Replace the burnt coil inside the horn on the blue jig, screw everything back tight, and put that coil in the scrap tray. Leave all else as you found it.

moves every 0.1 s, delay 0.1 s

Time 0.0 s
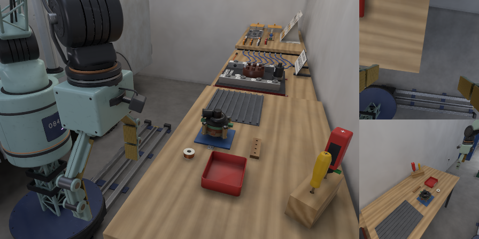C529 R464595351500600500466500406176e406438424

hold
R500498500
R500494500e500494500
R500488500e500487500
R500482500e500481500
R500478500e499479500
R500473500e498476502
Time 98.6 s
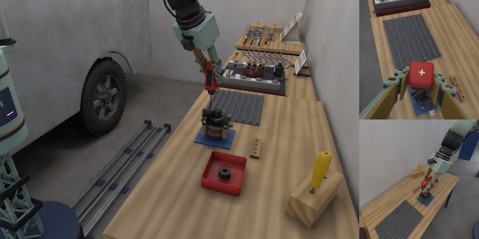C529 R533578477539585536569499428041e441404450

hold
hold
hold
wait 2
R500504500499501501500
R500500500499500501500
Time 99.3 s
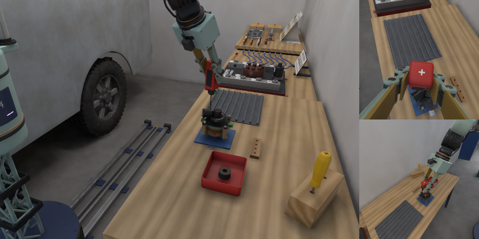C529 R533578477539585536569499428041e441404450

R500494500
R500486499
R500472499
R497462496
R495470488
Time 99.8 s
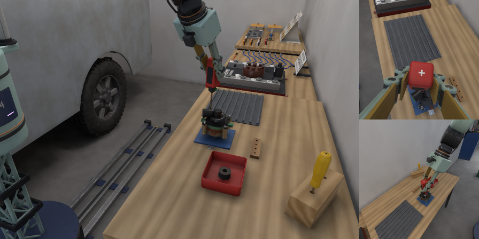C529 R533573477538585535569499428041e437401451

R493483478
R489492466501501500500
R486499460
R488511467501501500500
R493523480
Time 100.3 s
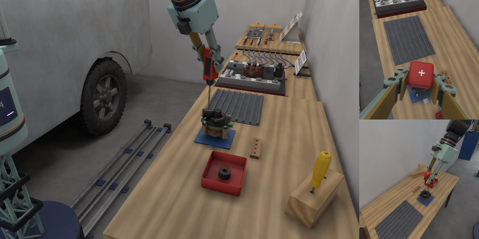C529 R528564462539585535568499427041e430395440

R497530493
R498529498
R499521500
R499513500
R498508500
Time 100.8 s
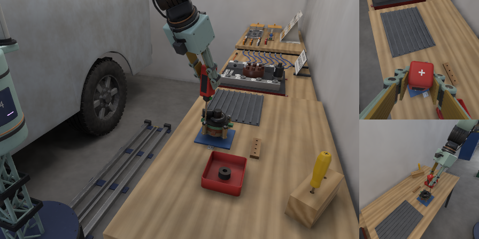C529 R527576459539585536568500427041e437402438

hold
hold
hold
hold
hold
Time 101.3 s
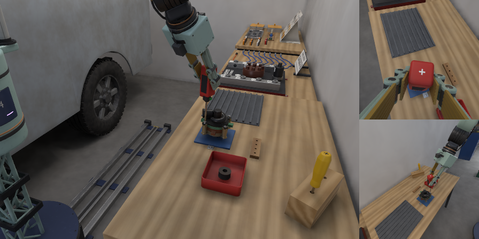C529 R527576459540584536568499427041e437402438

hold
hold
R499508500
hold
hold
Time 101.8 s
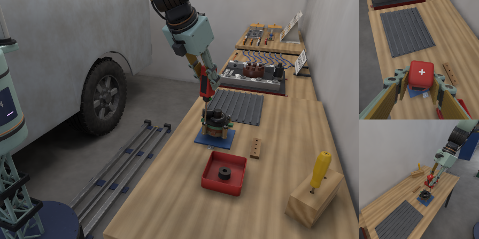C529 R526577459540585536568499427041e437402438

hold
hold
R499508501
hold
hold
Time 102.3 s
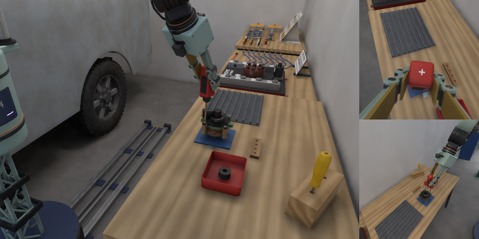C529 R526577459540584536568499427041e437402438

R500508500
hold
hold
R500508501
hold
